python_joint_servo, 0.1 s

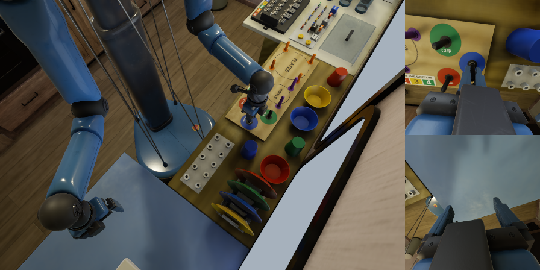R joints 34 7 107 0 -113 -34, 399 -432 943, 0 0 -100, 0 -100 0, 94. L joints -4 -3 96 0 -93 11, 416 192 823, 0 0 -100, 12 -99 0, 12. Torso joints 767. Base. Camera 644 -232 1671, -32 24 -91, 66 75 -3
right.servo_j([0.595, 0.117, 1.862, 0.000, -1.979, -0.595])
right.gripper.move(0.094)
left.servo_j([-0.067, -0.054, 1.677, 0.002, -1.619, 0.188])
left.gripper.move(0.012)
torso.move(0.767)
base.move(0.000, 0.000, 0.000)

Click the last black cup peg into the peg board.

right.servo_j([0.594, 0.118, 1.861, -0.001, -1.980, -0.594])
left.servo_j([-0.063, -0.059, 1.638, 0.003, -1.577, 0.184])
left.gripper.move(0.000)
